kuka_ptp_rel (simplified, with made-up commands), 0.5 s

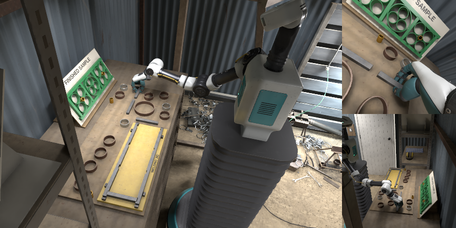R joints 36 18 61 20 -60 -10, 616 -384 33, 1 0 -100, 100 0 1, 13, tips 15 31 124, 24 60 125, 6 60 126, -10 40 66, -22 39 59. Torso joints 442. Base. Camera 242 825 959, 9 -75 -66, -98 -20 9

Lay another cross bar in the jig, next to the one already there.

PTP_REL {A1 0.49, A2 -0.63, A3 8.93, A4 5.32, A5 -10.52, A6 -8.43}
GRIP(0.0)
SET_thumb({thumb_x 3.1, thumb_y 26.0, thumb_z -11.4})
SET_index({index_x -2.6, index_y -13.7, index_z -6.3})
SET_middle({middle_x -0.7, middle_y -12.5, middle_z -7.3})
SET_ring({ring_x 0.1, ring_y 0.0, ring_z -4.1})
SET_little({little_x 0.9, little_y 1.2, little_z -3.3})
